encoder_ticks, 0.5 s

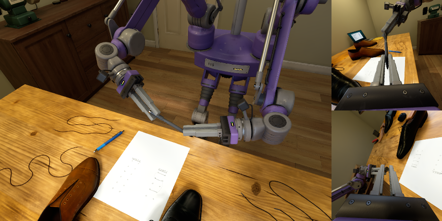R joints 12 40 114 69 76 149, 647 -107 196, 37 84 -40, 29 -52 -81, 13. L joints 3 51 130 86 74 76, 624 -13 139, 31 -94 -11, -95 -30 -13, 9. Torso joints 280. Camera 975 98 575, -64 -33 -69, -41 91 -5
2187,2507,3340,2837,2913,3742,13,2086,2633,3530,3030,2894,2909,9,280

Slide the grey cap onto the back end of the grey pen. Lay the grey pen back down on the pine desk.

2174,2509,3362,2835,2900,3747,0,2086,2633,3530,3030,2894,2909,4,280
